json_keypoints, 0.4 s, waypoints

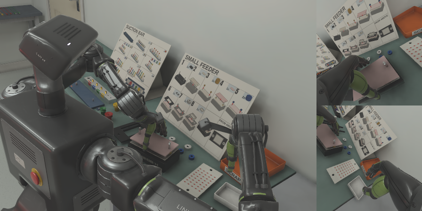R 382 -327 966, 1 1 -100, 91 42 1, 35, tips 15 22 124, 24 71 125, 6 71 126, -10 40 66, -21 39 60. L 389 -22 881, 2 -5 -100, -100 -8 -2, 96, tips 15 9 124, 21 -102 125, 4 -102 125, -12 -103 121, -28 -102 104. Base. Camera -315 -624 1563, 66 56 -50, 67 -74 5
{"right": {"points": [380.6, -328.5, 1085.6, 356.8, -338.7, 965.3, 406.2, -315.5, 966.0], "thumb": [14.6, 21.8, 124.2], "index": [23.8, 71.4, 125.5], "middle": [6.4, 71.3, 125.6], "ring": [-9.7, 40.4, 66.2], "little": [-21.2, 39.2, 59.9]}, "left": {"points": [386.4, -15.6, 1000.8, 331.5, -26.5, 879.9, 447.0, -16.7, 882.2], "thumb": [14.9, 8.7, 123.8], "index": [21.1, -102.2, 125.4], "middle": [4.0, -102.2, 125.1], "ring": [-12.5, -103.2, 121.5], "little": [-28.0, -102.1, 103.5]}, "base": [0.0, 0.0, 0.000]}

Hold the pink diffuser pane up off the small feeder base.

{"right": {"points": [380.4, -328.5, 1085.7, 356.6, -338.7, 965.4, 406.2, -315.4, 966.1], "thumb": [14.8, 21.9, 124.3], "index": [23.8, 71.3, 125.5], "middle": [6.4, 72.1, 125.7], "ring": [-9.7, 40.4, 65.6], "little": [-21.5, 39.7, 59.4]}, "left": {"points": [385.8, -15.6, 996.1, 335.0, -26.2, 875.2, 442.4, -17.1, 877.4], "thumb": [14.8, 1.7, 124.8], "index": [21.1, -97.1, 125.4], "middle": [4.0, -97.1, 125.1], "ring": [-12.5, -98.2, 121.5], "little": [-28.0, -101.1, 103.5]}, "base": [0.1, 0.1, 0.000]}
